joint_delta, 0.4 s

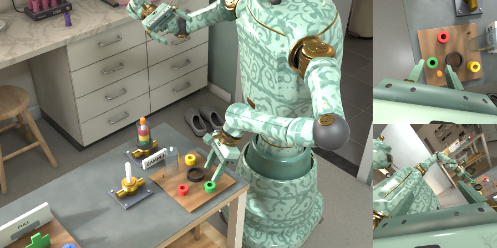R joints 47 44 -14 113 -70 97 -56, 386 -148 364, -33 94 -7, 87 28 -40, 110. L joints 98 67 -110 134 -152 78 52, 437 266 80, 38 -3 -92, -6 -100 1, 51. Torso joints 260. Camera 939 1280 1141, -30 -73 -61, -92 38 -1

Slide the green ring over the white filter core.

L485503494499484491508500
